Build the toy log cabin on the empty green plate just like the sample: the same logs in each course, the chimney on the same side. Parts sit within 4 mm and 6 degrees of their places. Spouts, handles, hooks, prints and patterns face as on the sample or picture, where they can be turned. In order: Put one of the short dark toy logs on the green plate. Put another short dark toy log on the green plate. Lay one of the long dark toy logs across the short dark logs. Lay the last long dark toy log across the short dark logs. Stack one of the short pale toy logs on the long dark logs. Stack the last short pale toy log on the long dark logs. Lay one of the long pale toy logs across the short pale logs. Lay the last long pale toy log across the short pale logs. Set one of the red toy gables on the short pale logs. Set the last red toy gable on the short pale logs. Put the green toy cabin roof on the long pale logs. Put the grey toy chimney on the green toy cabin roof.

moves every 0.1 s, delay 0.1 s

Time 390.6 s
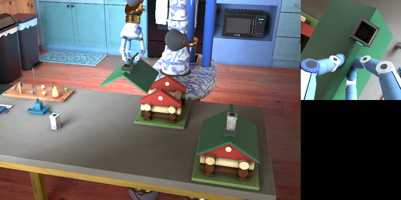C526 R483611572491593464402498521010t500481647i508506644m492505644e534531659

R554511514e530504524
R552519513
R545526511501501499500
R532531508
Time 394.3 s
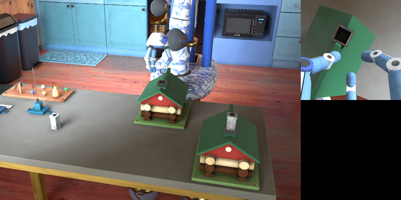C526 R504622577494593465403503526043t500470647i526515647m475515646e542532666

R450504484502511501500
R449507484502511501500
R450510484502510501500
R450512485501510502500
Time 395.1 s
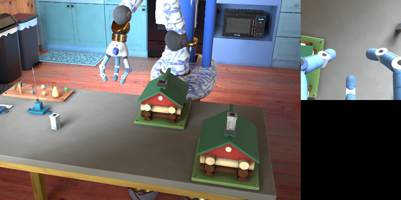C526 R461628564484595474415501553058t500463647i532519647m468518647e514536641

R452516484501510502500
R452517484500510502500
R451517484500510502500e469525476
R452517485500510502500e470528476
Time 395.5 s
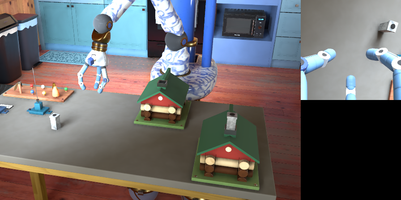C526 R441634558480596478423498564058t500463647i532519647m468518647e501544629

R452518485500510502500e472531476
R453520484500509503500e473535475
R453521484500509503500
R458521485500509503500
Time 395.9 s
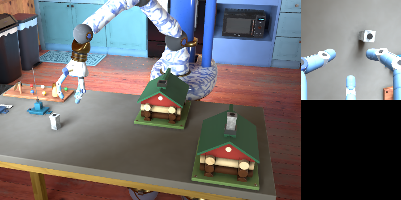C526 R420642552475595483433496574058t500463647i532519647m468518647e489558619

R465521487500507502500
R476516491499505502500
hold
hold
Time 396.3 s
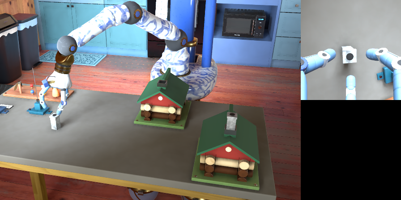C526 R405650547472595486442495581058t500463647i532519647m468518647e480573611

hold
R500500500
R500505499t500505500i495497500m504498500
R500514499
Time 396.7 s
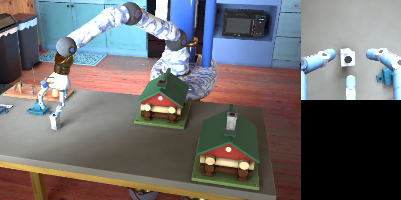C526 R405650547471595485442495581058t500463647i532519647m468518647e480573611

R500520499t500501499i498499499m502499499
R500521499t500505499i494497498m507496498
R500518499500499500500t500502500i499499500m501499500
R500514500
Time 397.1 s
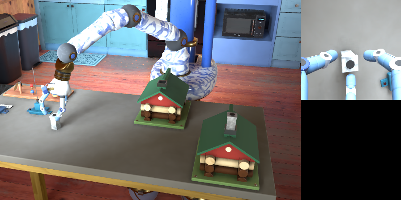C526 R405657546471595485442495581049t500467646i528516646m473516646e479576610

R500509501t500502501i498499501m502499501
R501506501t500508500i492496500m508496500
R501503500t500512500i490494500m511494500
Rt500512500i489494500m511494500
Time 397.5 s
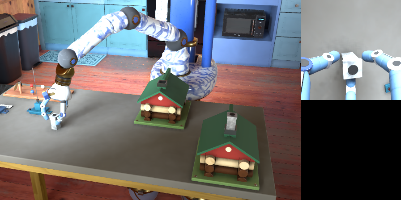C526 R405662546471595485441495581040t500472647i524514647m476514647e478578609

Rt500502499i497498499m503498499
Rt500503497i494496496m506496496
Rm504497496
R502496501t500503498i497497498m502499498
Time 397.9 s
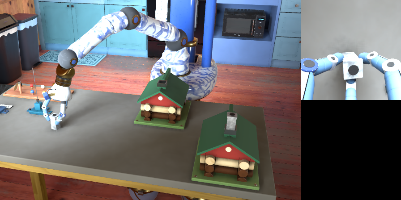C526 R405662546471595485441495581028t500477647i519512647m482510647e479578609

R507488502t500503499i498498499
R517479503
R529473505501499500500i498497499
R538470506501498500500
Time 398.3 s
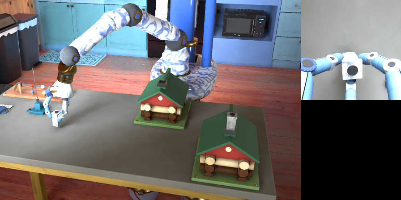C526 R408658547471595485441495581028t500477646i519511646m482510646e481573610

R543470507500498500500t500504499i497496499m503498499
R546471508500498499500i496496498m504497499
R547472508501498499500t500505499i495496498e529467519
R547473508501497499500t500505498
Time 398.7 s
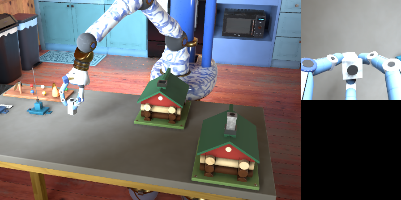C526 R425646550471594484439495579027t500477646i519511646m483510646e494556616

R547474508i495496498
R548474508500498499500
R548474508500498499500
R548475508501498499500
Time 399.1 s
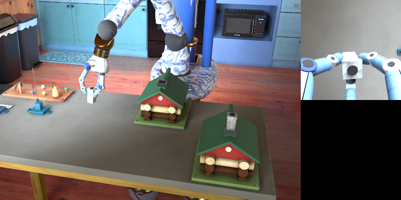C526 R445635553472594483436495577027t500478646i519511646m483510646e507544625

R549476508501498499500
R549477508501497499500t500505498i496495498
R550477508
R550478508501498499500
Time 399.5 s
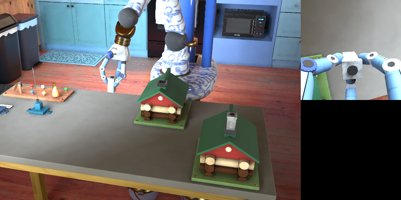C526 R466625557473595482434495575027t500478646i519511646m483510646e519537635

R551479508500497499500
R551481509500497499500
R551483509501498499500
R552486508501498499500
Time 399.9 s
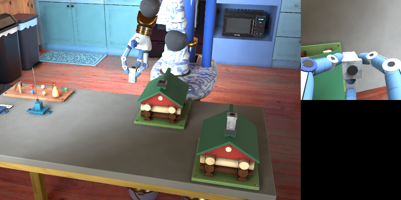C526 R487616560474595480431496572027t500477646i519511646m483510646e528533646

R553490508501497499500
R547499508
R534511506
R521515504500499499500
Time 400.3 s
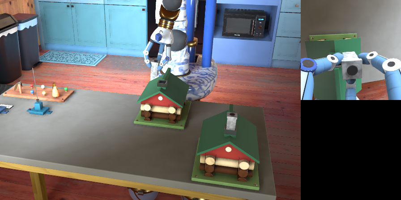C526 R508613564475595480429496570027t500477646i519511646m483510646e533532654

R509509502
hold
R500500500
hold
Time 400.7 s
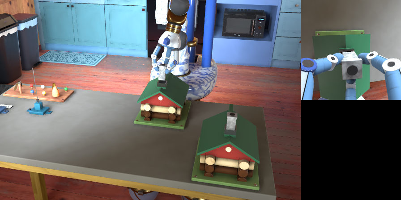C526 R513617565476595480428496569027t500477646i519511646m483510646e534532654

R500501500500500498500
R498505501500500494500
R498508502500500493500
R499510502t500506498i496494498m502497499
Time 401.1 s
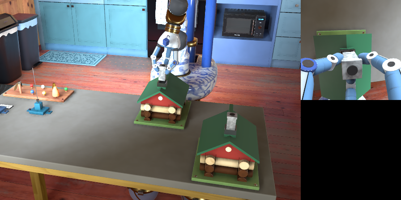C526 R513618565480596480428499569027t500477646i519511646m483510646e534532654

R500510501
R500510500
R500509500
R500507500
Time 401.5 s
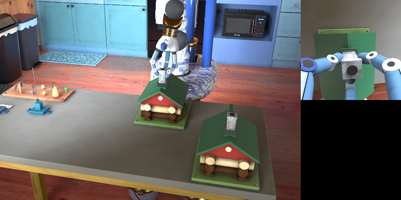C526 R513622566483596480428502569027t500477646i519510646m482509646e533532653

R500504500
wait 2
Rt500503499i498497499m501499499
Rt500501500i499500500m500500501
Rt500499500i501500500m499501500
Rt500498500i502501500m498501500
Rt500497500i502501500m498501500
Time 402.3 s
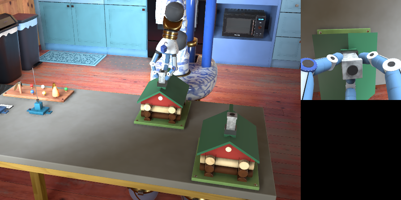C526 R513624566483596480428502569028t500477647i520511646m482510647e533532652

Rt500497500i503501500m497502500
Rt500492500i507504500m491505500
Ri507504500m491505500
Rm493504500
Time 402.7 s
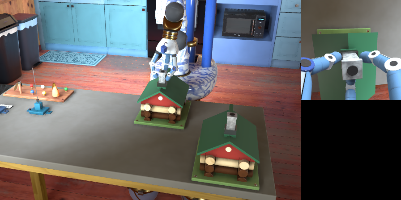C526 R513624566483596480428502569037t500472647i524513646m478512646e533532652

hold
Ri501501500m499501500
hold
R500494500t500494500i505503500m495503500
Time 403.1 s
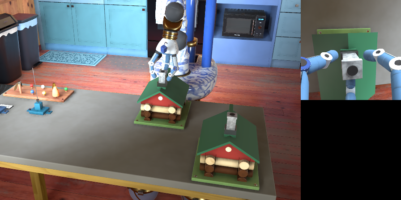C526 R513624566483596480428501569050t500467647i529516647m472516646e533532652

R500483500t500489500i509506500m490506500
R499471500t500486500i512507500m488507500
R499460500
R500457500m495503500
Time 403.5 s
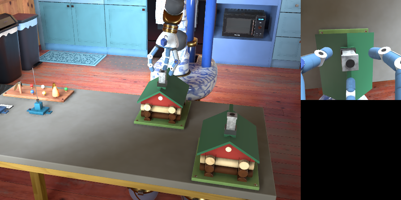C526 R513616566483596480428502569073t500455647i538522647m462522646e533532655

R500462500
R500474499501500500500i501501500
R500488499
hold
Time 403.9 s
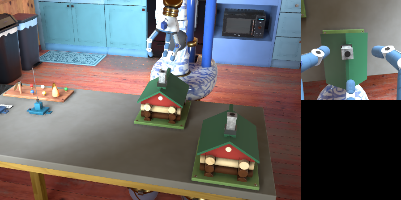C526 R513602566483597480428501569079t500452647i541524647m459523646e534531658

hold
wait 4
R499501500
hold
R500500500
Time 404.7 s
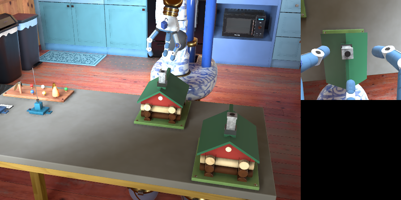C526 R513602566483597481428501569080t500452647i541524647m459523646e534531658

hold
hold
hold
hold
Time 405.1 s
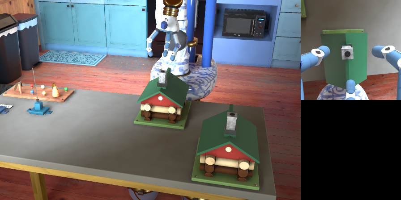C526 R513602566483597481428501569080t500452647i541524647m459523646e534531658

hold
hold
hold
hold
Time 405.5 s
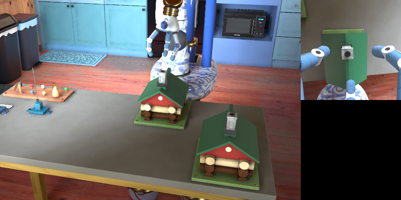C526 R513602566483597481428501569080t500452647i541524647m459523646e534531658

done
